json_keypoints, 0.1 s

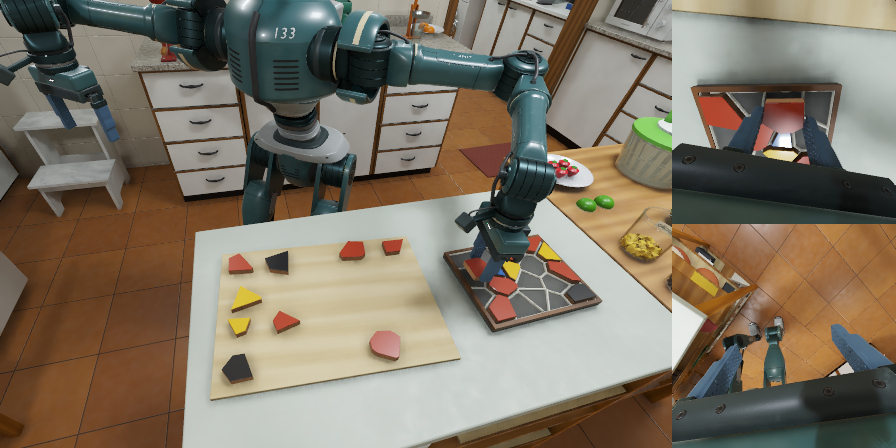R 385 -263 1082, 0 0 -100, 0 -100 0, 110. L 282 567 934, 1 0 -100, -92 -39 0, 49. Base. Camera 792 432 1441, -68 -24 -69, -37 93 5
{"right": {"points": [385.3, -263.3, 1201.7, 385.3, -198.3, 1081.7, 385.2, -328.3, 1081.7]}, "left": {"points": [281.3, 567.0, 1053.8, 250.2, 553.5, 933.6, 313.6, 580.5, 933.9]}, "base": [0.0, 0.0, 0.000]}

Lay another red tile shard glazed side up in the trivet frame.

{"left": {"points": [282.5, 566.5, 1042.5, 252.4, 553.4, 922.4, 313.6, 579.5, 922.7]}, "base": [-0.2, 0.0, 0.000]}
